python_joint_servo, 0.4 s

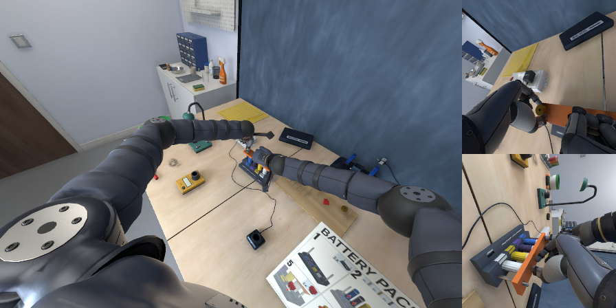R joints 79 -2 -115 63 30 -24 19, 647 145 114, 67 -8 -74, 12 99 1, 1, tips 15 35 124, 16 59 125, 6 44 74, -10 40 66, -21 39 59. L joints 74 35 -93 72 45 -57 71, 688 245 117, 0 0 -100, -96 -29 0, 11, tips 16 -29 124, 15 -66 125, 7 -45 70, -10 -42 62, -22 -40 56. Torso joints 714. Base. Head 29 46. Camera 119 38 687, 61 33 -71, 48 -88 0
right.servo_j([1.385, -0.041, -2.010, 1.103, 0.523, -0.419, 0.329])
right.gripper.move(0.001)
right.move_thumb(0.015, 0.035, 0.124)
right.move_index(0.016, 0.059, 0.125)
right.move_middle(0.006, 0.044, 0.074)
right.move_ring(-0.010, 0.040, 0.066)
right.move_little(-0.021, 0.039, 0.059)
left.servo_j([1.293, 0.613, -1.620, 1.259, 0.788, -1.003, 1.234])
left.gripper.move(0.011)
left.move_thumb(0.016, -0.029, 0.124)
left.move_index(0.015, -0.066, 0.125)
left.move_middle(0.007, -0.045, 0.070)
left.move_ring(-0.010, -0.042, 0.062)
left.move_little(-0.022, -0.040, 0.056)
torso.move(0.714)
base.move(0.000, 0.000, 0.000)
head.move(0.498, 0.798)

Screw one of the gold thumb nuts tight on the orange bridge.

right.servo_j([1.378, -0.051, -2.025, 1.080, 0.544, -0.404, 0.320])
right.gripper.move(0.002)
right.move_thumb(0.017, 0.035, 0.124)
right.move_index(0.017, 0.060, 0.126)
right.move_middle(0.006, 0.044, 0.075)
right.move_little(-0.021, 0.039, 0.060)
left.servo_j([1.292, 0.609, -1.620, 1.249, 0.792, -1.000, 1.228])
left.gripper.move(0.000)
left.move_thumb(0.013, -0.041, 0.122)
left.move_index(0.017, -0.052, 0.122)
left.move_middle(0.007, -0.045, 0.069)
left.move_little(-0.021, -0.041, 0.055)
